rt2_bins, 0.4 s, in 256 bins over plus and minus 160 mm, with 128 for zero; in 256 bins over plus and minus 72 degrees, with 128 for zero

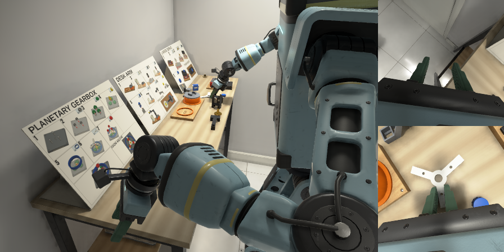R 389 -600 15, 42 -15 -90, -36 -93 -1, 15. L 408 477 123, 42 24 -87, 48 -88 -1, 50. Base. Camera 160 769 576, 23 -84 -49, -96 -27 0

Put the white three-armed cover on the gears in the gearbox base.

0 128 128 144 128 128 128 255 128 128 128 128 128 128 140 128 128 128
